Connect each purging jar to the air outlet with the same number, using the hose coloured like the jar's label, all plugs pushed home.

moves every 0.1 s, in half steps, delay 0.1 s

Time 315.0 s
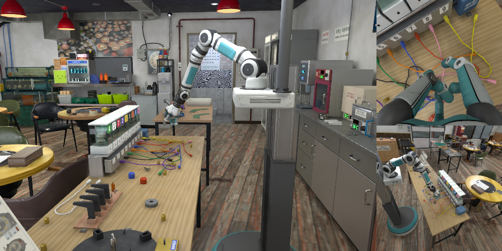C512 R461604753449583523586550508039t500528600i520494647m516522608r484522609l480494646e532464704

R576520453
R561518459
R542516471
R519508486
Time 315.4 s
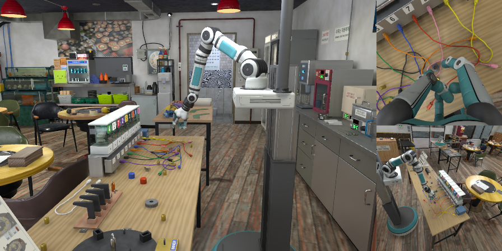C512 R477608744450583523586550509039t500528600i520494647m516522608r484522609l480494646e535461704

hold
hold
hold
B501501500
B502506500
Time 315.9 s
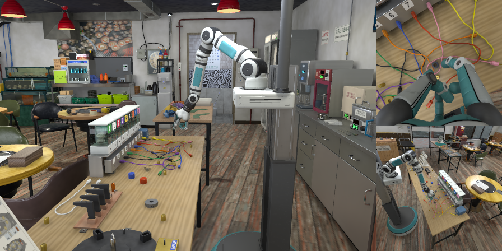C512 R477609743450583523586550509039t500528600i520494647m516522608r484522609l480494646e535461704

B504514500
B507522500
B510530500
B512537500
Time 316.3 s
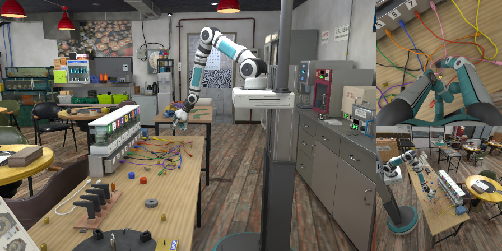C512 R474609737450583523586550509039t500528600i520494647m516522608r484522609l480494646e531461695

B514543499
B516548499
B518553500
B519557500
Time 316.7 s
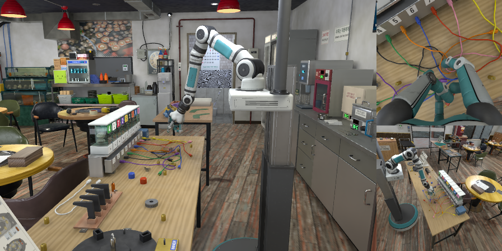C512 R465609718450583523586550508039t500528600i520494647m516522608r484522609l480494646e522461676

B520561500
B521564499
B522566499
B522566500
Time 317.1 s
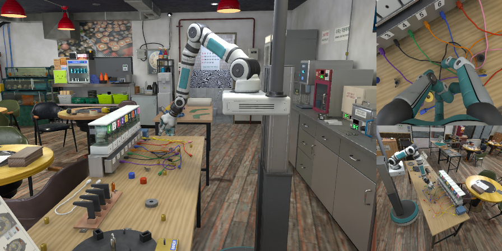C512 R455609696450583523586550508039t500528600i520494647m516522608r484522609l480494646e513461656

B522566500
B522565499
B521564499
B520561500
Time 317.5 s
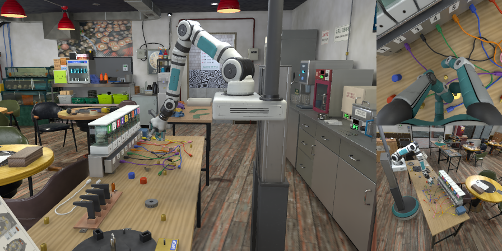C512 R442609668450583523586550508039t500528600i520494647m516522608r484522609l480494646e500461628

B518557500
B517552500
B516547500
B514541500
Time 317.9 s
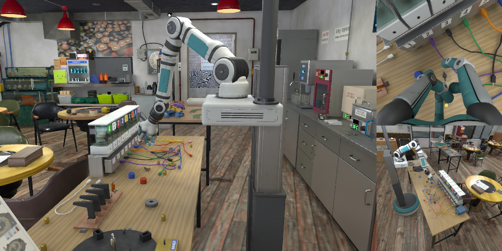C512 R430609641450583523586550508039t500528600i520494647m516522608r484522609l480494646e487461599

B511535499
B509528499
B507521500
B505513500
